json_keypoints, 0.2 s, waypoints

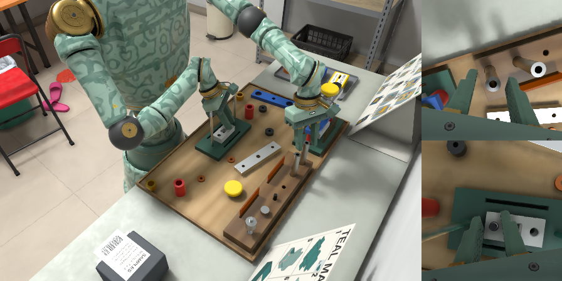R 389 10 61, 41 15 -90, 34 -94 0, 24. L 653 12 119, 22 -13 -97, -50 -87 0, 38. Base. Camera 870 -676 822, -45 54 -71, 79 61 -4
{"right": {"points": [339.9, -8.2, 168.8, 381.0, 30.7, 60.7, 396.2, -11.0, 60.5]}, "left": {"points": [626.2, 27.1, 234.9, 637.9, -13.4, 118.9, 667.1, 36.9, 118.8]}, "base": [0.0, 0.0, 0.000]}

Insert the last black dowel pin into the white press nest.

{"right": {"points": [339.0, -8.9, 180.2, 380.2, 30.1, 72.2, 395.4, -11.7, 72.0]}, "left": {"points": [626.2, 26.1, 223.3, 638.0, -14.4, 107.2, 667.3, 35.9, 107.2]}, "base": [0.2, -0.2, 0.000]}
